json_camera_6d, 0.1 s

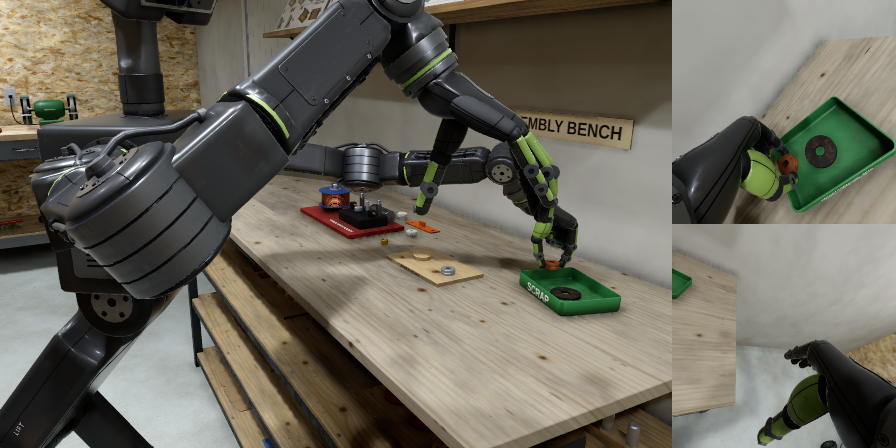R 149 -19 580, 1 96 28, 99 3 -13, 96, tips 15 -12 123, 21 106 124, 4 106 125, -13 107 122, -28 104 102. L 427 73 1105, 1 96 28, -99 4 -10, 14, tips 15 -26 124, 16 -65 126, 6 -45 62, -10 -43 56, -22 -41 51. Base. Camera 435, -1 -96 -27
{"right": {"position": [0.149, -0.019, 0.580], "rotation": [0.131, -0.274, 0.953, 0.991, 0.027, -0.128], "gripper": 0.096, "thumb": [0.015, -0.012, 0.123], "index": [0.021, 0.106, 0.124], "middle": [0.004, 0.106, 0.125], "ring": [-0.013, 0.107, 0.122], "little": [-0.028, 0.104, 0.102]}, "left": {"position": [0.427, 0.073, 1.105], "rotation": [0.105, 0.279, -0.955, -0.994, 0.041, -0.097], "gripper": 0.014, "thumb": [0.015, -0.026, 0.124], "index": [0.016, -0.065, 0.126], "middle": [0.006, -0.045, 0.062], "ring": [-0.010, -0.043, 0.056], "little": [-0.022, -0.041, 0.051]}, "base": [0.000, 0.000, 0.000]}

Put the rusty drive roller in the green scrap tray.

{"right": {"position": [0.149, -0.019, 0.580], "rotation": [0.131, -0.274, 0.953, 0.991, 0.027, -0.128], "gripper": 0.096, "thumb": [0.015, -0.012, 0.123], "index": [0.021, 0.106, 0.124], "middle": [0.004, 0.106, 0.125], "ring": [-0.013, 0.107, 0.122], "little": [-0.028, 0.104, 0.102]}, "left": {"position": [0.427, 0.084, 1.110], "rotation": [0.106, 0.279, -0.954, -0.994, 0.041, -0.098], "gripper": 0.000, "thumb": [0.016, -0.037, 0.122], "index": [0.017, -0.053, 0.123], "middle": [0.006, -0.044, 0.063], "ring": [-0.011, -0.042, 0.056], "little": [-0.022, -0.041, 0.051]}, "base": [0.000, 0.000, 0.000]}
